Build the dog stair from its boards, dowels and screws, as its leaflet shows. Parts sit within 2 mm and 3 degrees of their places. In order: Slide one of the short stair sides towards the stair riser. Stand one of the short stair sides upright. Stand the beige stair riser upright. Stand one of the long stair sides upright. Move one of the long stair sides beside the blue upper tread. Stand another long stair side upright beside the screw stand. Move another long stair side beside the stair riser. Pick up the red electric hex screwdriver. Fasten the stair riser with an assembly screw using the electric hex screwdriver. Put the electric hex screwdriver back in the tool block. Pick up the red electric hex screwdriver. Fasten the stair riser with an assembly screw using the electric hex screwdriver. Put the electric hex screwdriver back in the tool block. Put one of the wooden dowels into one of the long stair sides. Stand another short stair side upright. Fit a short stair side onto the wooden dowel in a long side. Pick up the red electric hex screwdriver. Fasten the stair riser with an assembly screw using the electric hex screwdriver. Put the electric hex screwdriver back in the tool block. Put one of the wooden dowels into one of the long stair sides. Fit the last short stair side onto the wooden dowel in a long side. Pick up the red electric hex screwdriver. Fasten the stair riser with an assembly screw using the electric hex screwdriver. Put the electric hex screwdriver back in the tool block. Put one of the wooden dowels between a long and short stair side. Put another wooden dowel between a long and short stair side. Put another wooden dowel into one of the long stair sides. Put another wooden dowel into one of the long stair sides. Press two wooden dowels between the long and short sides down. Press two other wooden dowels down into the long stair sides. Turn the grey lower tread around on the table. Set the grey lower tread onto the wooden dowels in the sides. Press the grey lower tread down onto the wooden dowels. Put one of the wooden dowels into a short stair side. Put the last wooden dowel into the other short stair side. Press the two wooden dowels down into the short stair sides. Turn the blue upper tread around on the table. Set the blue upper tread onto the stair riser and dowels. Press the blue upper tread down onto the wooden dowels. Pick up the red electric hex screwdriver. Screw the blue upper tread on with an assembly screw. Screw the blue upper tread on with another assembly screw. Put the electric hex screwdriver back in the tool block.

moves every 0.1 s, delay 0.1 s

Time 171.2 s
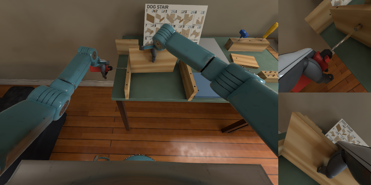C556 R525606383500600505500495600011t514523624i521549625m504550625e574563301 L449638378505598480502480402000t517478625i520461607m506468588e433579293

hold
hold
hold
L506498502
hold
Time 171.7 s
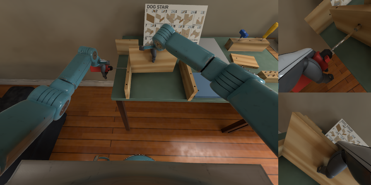C556 R524606383500600505500495600011t514523624i521549625m504550625e574563301 L449638378505598480502479402000t517478625i520461607m506468588e434579293

L507497502
Rt507544480
L506497502
hold
L506498502
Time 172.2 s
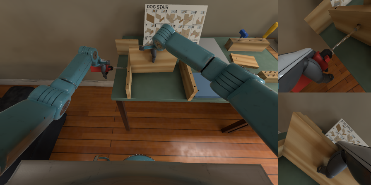C556 R525606383500600505500495600011t515523624i521549625m504550625e573563301 L450638378505598479503479402000t518478625i520460607m506469588e434579293

L507497502
hold
L505497503
R493499497 L504496503
L503496503
R494499497 L502496502
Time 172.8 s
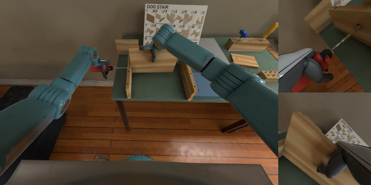C556 R525606383500600505500495600011t515523624i521549625m504550625e574563301 L450638378505597478503478403000t518477625i520460607m506469588e434578294

hold
R495499497
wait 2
R495499498 L502497503
L502496503
R495498498
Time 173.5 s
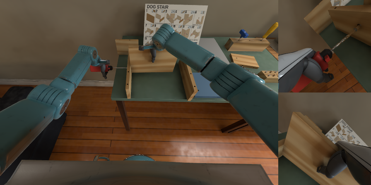C556 R524606383500600506500494600011t515523624i521549625m504550625e573563301 L449637378504597478502478403000t518477625i520460607m506469588e434578294

L502496502
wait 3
L502497503
R496498498 L502496503
L502496503
L502496503
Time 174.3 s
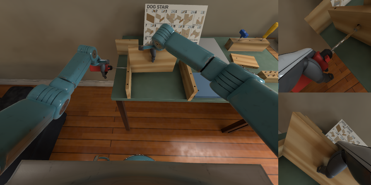C556 R524606383500600506500494600011t515523624i521549625m504550625e573563301 L449637378504597478502478403000t518477625i520460607m506469588e434578294

R497498498
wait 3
R497498499 L502497503
L502496503
hold
R497497498
hold
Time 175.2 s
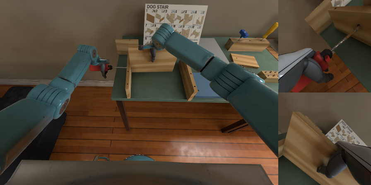C556 R524606383500600506500494600011t515523624i521549625m504550625e573563301 L449636378504598478502478402000t518477625i520460607m506469588e434578294

hold
hold
R497498499
R497497499 L502496503
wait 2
L502496502
hold
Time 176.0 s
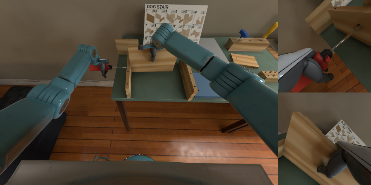C556 R524605383500600506500494600011t515524624i521550625m504550625e573562301 L449636378504598479502479402000t518477625i520460607m506469588e434578294

hold
hold
R498497499
L502496503
R497497499
R497497499t507543480i497472483m502481487
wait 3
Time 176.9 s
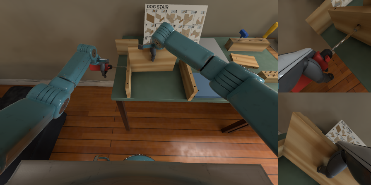C556 R524605384500600506500494600011t515524624i521549625m504550625e573562302 L449636379504598479502479402000t518477625i520460607m506469588e434578294

R498498499 L502496503
hold
R498497500
L502497503
R497497499497500501500
hold
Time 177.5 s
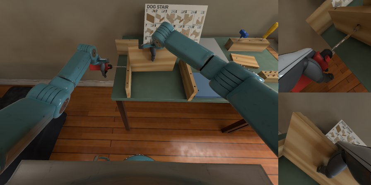C556 R524605384500600506500494600011t515523624i521549625m504550625e572562302 L449636379504598479502479402000t519477625i520460607m506469588e434577294

hold
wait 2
L502496502
R498498499
hold
L502497502
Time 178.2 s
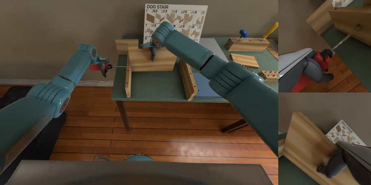C556 R524605385500600505500495600011t515523624i521549625m504550625e572562302 L449635379504598480502480402000t519477625i520460607m506469588e434577294

hold
hold
R497497498
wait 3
R497497499 L502496502
hold
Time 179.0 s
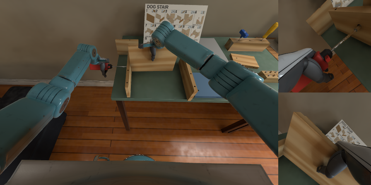C556 R524605384501600505500495600011t515523624i521549625m504550625e572561302 L449635380504598480502480402000t519477625i520460607m506469588e434577294

hold
hold
R497498499
R497498500 L503497502
hold
R497497499
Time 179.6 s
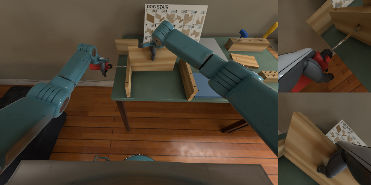C556 R524605385501600505500495600011t515523624i521549625m504550625e571561302 L449635380504598480502480402000t519477625i520460607m506469588e434577295

R497497499 L502497502
hold
hold
hold
L503496501
R497497499
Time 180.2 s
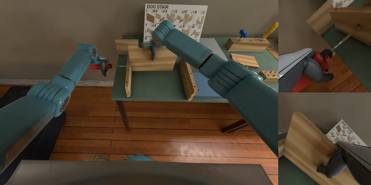C556 R524605385501600504500496600011t515523624i521549625m504550625e571561302 L449635380504598481502481402000t519477625i520460607m506469588e434576295

L503496502
Rt505543480m502481487
R497497499
hold
L503497501
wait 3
R497497499 L503496502
R497497500
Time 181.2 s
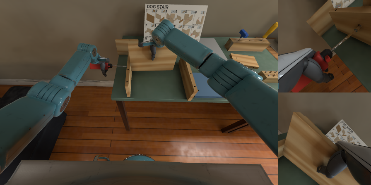C556 R524604386501600504500496600011t515523624i521549625m504550625e571560302 L449635381503598481502481402000t519477625i520460607m506469588e434576295

L503496502
hold
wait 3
R497497499 L503496502
hold
R497497500
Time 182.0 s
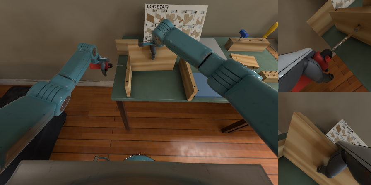C556 R524604386501600504500496600011t515523624i521549625m504550625e570560302 L449635381503598481502481402000t519477625i520460607m506469588e435576295

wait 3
L503496501
R497497499
L503496502
hold
R497497499
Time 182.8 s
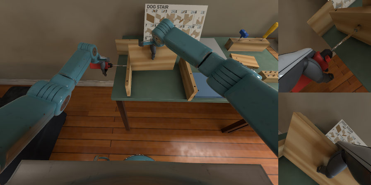C556 R524604386501600504500496600011t515523624i521549625m504550625e570560303 L449635382503598481502481402000t519477625i520460607m506469588e435575296

hold
hold
L500496501
L499496501
L499496501
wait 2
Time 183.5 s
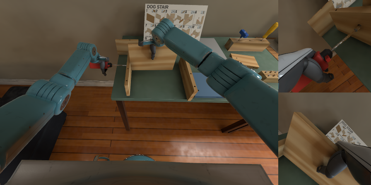C556 R524604386500600504500496600011t515523624i521549625m504550625e570560303 L448634382503598481502481402000t519477625i520460607m506469588e435575296

hold
hold
L502497500
L503497500
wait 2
R498497498 L503497500
R498497496 L503497497 B503500500
R498498492 L502497494 B506500500
R498499490 L502497492 B509500500
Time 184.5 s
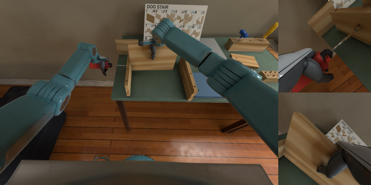C556 R524604386500600504500496600011t515523624i521549625m504550625e570560303 L449634381503598482502482402000t519477625i520460607m506469588e434576295

R498498488 L502497490 B511500500
R497498486 L502496488 B512500500
R497498484 L502497486 B513500500
R497498483 L502497485 B514500500
R498498484 L502497485 B515500500
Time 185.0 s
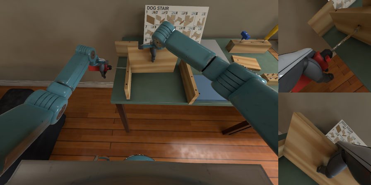C556 R524604380500600504500496600011t515523624i521549625m504550625e575563301 L448634375503598482502482402000t519477625i520460607m506469588e430582290

R498499484 L502497486 B514500500
R498498486 L502497487 B512500499
R498498487e507500498 L502497489 B510500499
R498498489 L502497491 B508500500
R498498493 L502497495 B505500500
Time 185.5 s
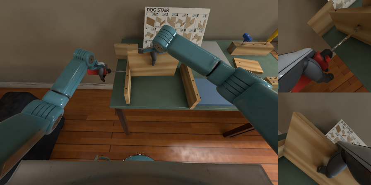C556 R524604373500600504500496600011t515523624i521549625m504550625e580565299 L449634368503598482502482402000t519477625i520460607m506469588e426587284

R497498496 L502497497
R497498497
hold
hold
R498498499 L502497501
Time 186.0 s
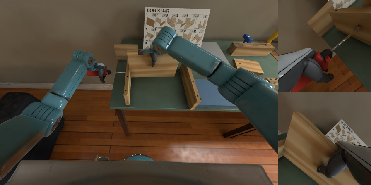C556 R523604372500600504500496600011t515523624i521549625m504550625e580565299 L448634367503598482502481402000t519477625i520460607m506469588e425588283

hold
hold
R500498499500500500500 L500499499500500500500
R500498498 L500499498 B501500500
R500498496 L500498496 B503500500
R500498493 L500497494 B506500500
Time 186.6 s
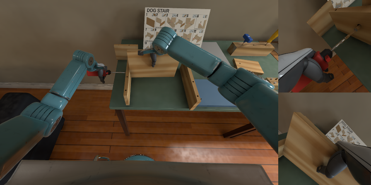C556 R524604371501600504500496600011t516523624i521549625m504550625e580565299 L448635366503598481501481402000t519477625i520460607m506469588e425588283

R500498490 L500498491 B509500500
R500498488 L500498489 B512500500
R499498487 L500498487 B513500500
R499498486 L500498486 B514500500
R500499485 L500499485 B515500500
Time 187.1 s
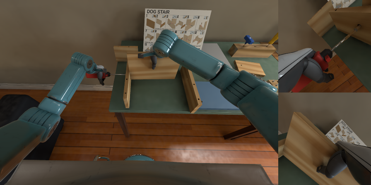C556 R524604366501600504500496600011t515523624i521549625m504550625e584567298 L448635361503598481502481402000t519477625i520460607m506469588e422592278

R500498485 L500498485 B515500500
R500498486 L500498486 B513500500
R499498487 L500498487 B512500500
R499498488 L500498489 B510500500
R500498491 L500498492 B508500500
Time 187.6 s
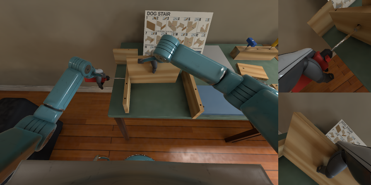C556 R523604359501600504500496600011t515523624i521549625m504550625e586569296 L448635354503598482502482402000t519477625i520460607m506469588e420594273

R500498493 L500498494 B506500500
hold
hold
hold
hold
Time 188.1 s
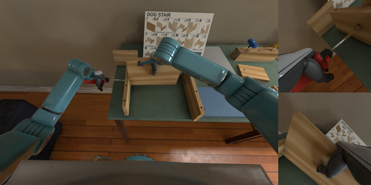C556 R523604356501600504500496600011t516523624i521549625m504550625e587570295 L448635352503598481502481402000t519477625i520460607m506469588e419595271

hold
R500499498 L500499498500500500500
R500500496500500501500 L501500496
R501500495 L501500496
R501500496500500501500 L501499496
R500500496 L501499496
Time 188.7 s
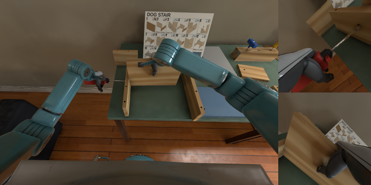C556 R524605355500600504500496600011t516523624i521549625m504550625e588571294 L448635351502598481501481402000t519477625i520460607m506469588e418595270

R500500495500500501500 L501500496
R500500495 L501500496
R500500495500500502500 L501500496
R500500496 L501499496
R500500496t504543480m502480486 L502499496
